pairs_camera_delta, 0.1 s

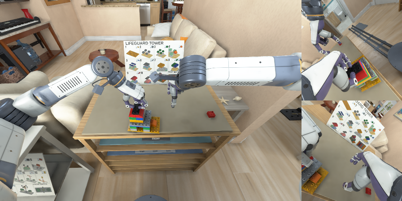R 97 -11 517, 0 71 70, 0 -70 71, 71, tips 16 4 124, 24 90 125, 6 90 125, -10 40 66, -21 39 59. L -64 36 515, 2 72 69, -99 -6 10, 8, tips 18 -31 106, 18 -62 108, 6 -44 67, -10 -41 60, -21 -40 54. Base. Head 0 45. Camera 521, 0 -71 -71

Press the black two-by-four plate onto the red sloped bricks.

R: position x=+0 y=+0 z=+0 rotation rx=-0.1 ry=+0.1 rz=+0.0 thumb thumb_x=+0 thumb_y=+0 thumb_z=+0 index index_x=+0 index_y=+0 index_z=+0 middle middle_x=+0 middle_y=+0 middle_z=+0 ring ring_x=+0 ring_y=+1 ring_z=+0 little little_x=+0 little_y=+0 little_z=+0 | L: position x=+0 y=+7 z=+8 rotation rx=+0.6 ry=-0.6 rz=+0.6 grip=-8 thumb thumb_x=-1 thumb_y=-2 thumb_z=-1 index index_x=+1 index_y=+4 index_z=-1 middle middle_x=+0 middle_y=+0 middle_z=+0 ring ring_x=+0 ring_y=+0 ring_z=+0 little little_x=+0 little_y=+0 little_z=+0 | base forward=+0 left=+0 turn_left=+0.0
